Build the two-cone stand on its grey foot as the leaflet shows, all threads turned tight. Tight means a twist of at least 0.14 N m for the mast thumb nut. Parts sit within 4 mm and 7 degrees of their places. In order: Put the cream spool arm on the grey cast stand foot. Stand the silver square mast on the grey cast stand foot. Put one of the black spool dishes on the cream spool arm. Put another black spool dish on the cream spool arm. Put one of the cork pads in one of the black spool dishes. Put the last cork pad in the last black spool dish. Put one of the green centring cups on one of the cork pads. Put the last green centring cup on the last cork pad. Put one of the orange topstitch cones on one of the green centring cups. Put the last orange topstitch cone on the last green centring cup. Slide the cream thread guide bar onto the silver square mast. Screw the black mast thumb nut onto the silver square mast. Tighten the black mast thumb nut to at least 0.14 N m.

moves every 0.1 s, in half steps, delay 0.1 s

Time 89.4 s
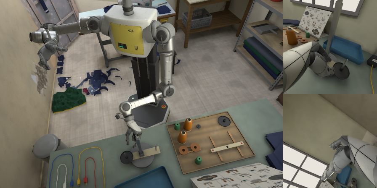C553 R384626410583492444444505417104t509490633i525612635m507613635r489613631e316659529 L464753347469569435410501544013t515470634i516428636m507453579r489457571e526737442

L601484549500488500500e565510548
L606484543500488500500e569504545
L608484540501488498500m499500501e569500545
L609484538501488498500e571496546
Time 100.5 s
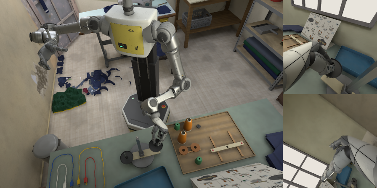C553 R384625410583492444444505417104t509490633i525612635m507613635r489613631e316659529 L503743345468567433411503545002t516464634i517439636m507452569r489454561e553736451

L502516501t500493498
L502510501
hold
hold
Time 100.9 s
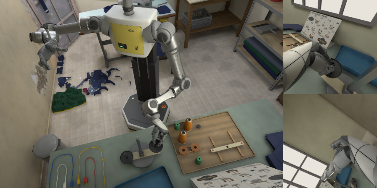C553 R384626410583492444444505417104t509490633i525612635m507613635r489613631e316659528 L503746345468566432411503545002t516464634i517439636m507452570r489454561e553736453

hold
L502518501e503500502
L502540501e503500506
L503554502e500504512
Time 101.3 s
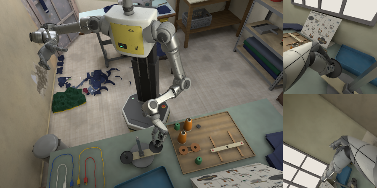C553 R384626410583492444444505417104t509490633i525612635m507613635r489613631e316659528 L503749344468566432411503545002t516464634i517439636m507452570r489454561e554736453

L503554502499500502500e498504512
L501550503
L502544501
L502534501
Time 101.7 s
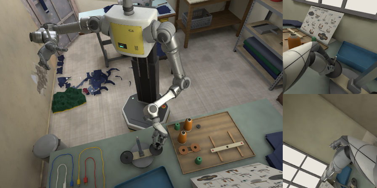C553 R384625410583492444444505417104t509490633i525612635m507613635r489613631e316659528 L503759344468566432411503545002t516464634i517439636m507452570r489454561e553737456

L502522501
L501510503
hold
L502500501
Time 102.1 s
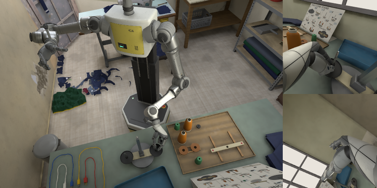C553 R384626410583492444444505417104t509490633i525612635m507613635r489613631e316659528 L503764345468566432411503545002t516464634i517439636m507452570r489454561e552738457

hold
Lt500494498i501505498
L502498501502500501500t500498500i500502500
Lt500501500i500499500
hold
Lt500501500
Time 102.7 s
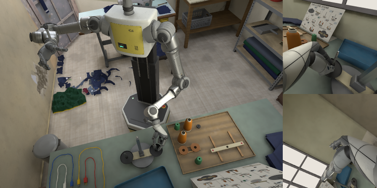C553 R384626410583492444444505417104t509490633i525612635m507613635r489613631e316659528 L503764345467566433411502545004t516465634i517438636m507452570r489454561e552738457

Lt500501500i500499500
Lt499503500i499497500
Lt499506500i499492500m500500502r500501503
L503496504t499504500m500499504r500501506
L507486513m500501507r500501506
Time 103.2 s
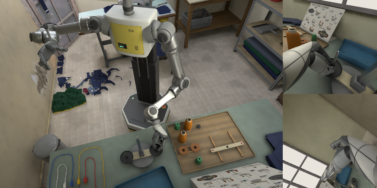C553 R384626410583492444444505417104t509490633i525612635m507613635r489613631e316659528 L503764344467566433411502545009t515468634i517434636m507452570r489454562e552738457

L512474523t500499500i500499500m499500504r500501506e519496511
L518460533m499500502r500501504
L521450537m500500502r500501503
L518448533m500500502
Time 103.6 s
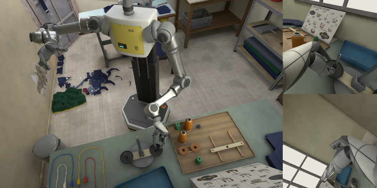C553 R384626410583492444444505417104t509490633i525612635m507613635r489613631e316659529 L505759349467566433411502545013t515470634i516429636m507452576r489456570e556737460

L513452526m500500502e517496510
L508470514m500500502
hold
hold
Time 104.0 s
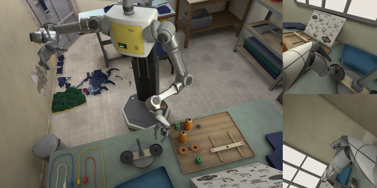C553 R384626410583492444444505417104t509490633i525612635m507613635r489613631e316659528 L508750354467566433411502545012t515470634i517429636m507452578r489457571e559736462

L502498501497500501500m500501501
L502498501
hold
hold
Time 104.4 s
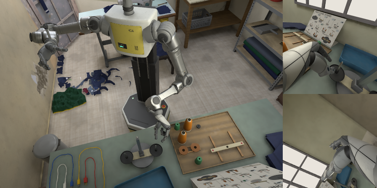C553 R384626410583492444444505417104t509490633i525612635m507613635r489613631e316659528 L508750354467566432411502545012t515470634i517430636m507453580r489457571e559736463

hold
hold
L500500500
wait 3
Lt500501500i500498500
Lt498509502i499488502
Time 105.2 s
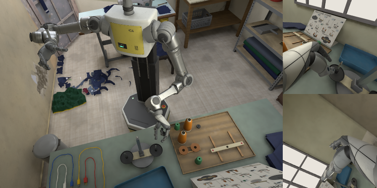C553 R384626410583492444444505417104t509490633i525612635m507613635r489613631e316659528 L508750354467565432411502545012t515470634i517430636m507453580r489457571e559736462

Lt496524502i499473502
Lt495534500i500465499
Lt496530496i501472496
hold
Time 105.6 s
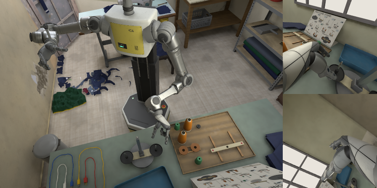C553 R384626410583492444444505417104t509490633i525612635m507613635r489613631e316659528 L508750354467565432411502545057t510498636i516397637m507453580r489457571e559736462

Lt499508498
hold
hold
L513474501503504499500t501493501i499501500
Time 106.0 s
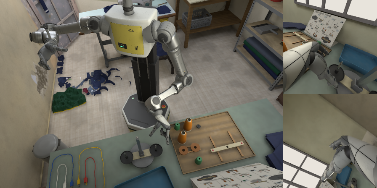C553 R384626410583492444444505417104t509490633i525612635m507613635r489613631e316659528 L508750354467566432411502545072t509511633i517392635m507453580r489457571e559736462

L530452499503508499500t502489501i500505500
L562446496505518498500t502488501i500507500e578462491
L588456494508526498500t501495500i500505499e614438497
L603462491509532496500t501497500i500503498e630416506
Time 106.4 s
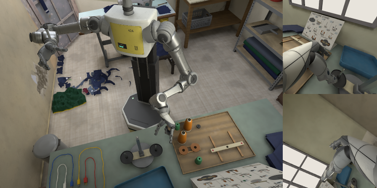C553 R384626410583492444444505417104t509490633i525612635m507613635r489613631e316659528 L516742353462568437415502553056t511499634i516400637m507453580r489457571e567733462

L608468491510534494500t501497500i500499499e628402512
L607472493510534494500i500501500e623388513
L607474493510534494500t500496500i500504500e614376513
L608474491510534494500t500501500i500501500e603366512
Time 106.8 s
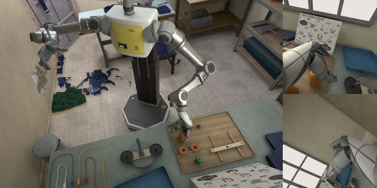C553 R384625410583492444444505417104t509490633i525612635m507613635r489613631e316659528 L537737352451574453430500572052t511496634i516402636m507453580r489457571e593713464

L608474491509532491500t500497500i500502500e588358506
L607482493508532490500t500501500i500499500e572354499
L603494491508532490500e554358489
L589526492506528494500e530400483
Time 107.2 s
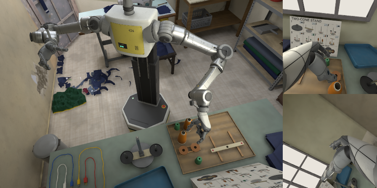C553 R385625410583492444444505417104t509490633i525612635m507613635r489613631e316659528 L558733350446579471450498586050t511494634i516404636m507453580r489457571e612684466

L569556495503520495500
L544586499503512495500
L520596502
L503588502
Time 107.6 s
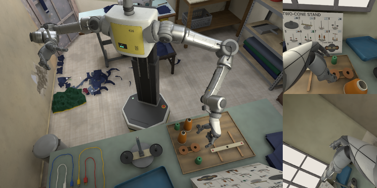C553 R384625410583493444444505417104t509490633i525612635m507613635r489613631e316659528 L571747349446582480462497592051t511495634i516403636m507453580r489457571e615673462

L498568503
L498540503
hold
L499500502
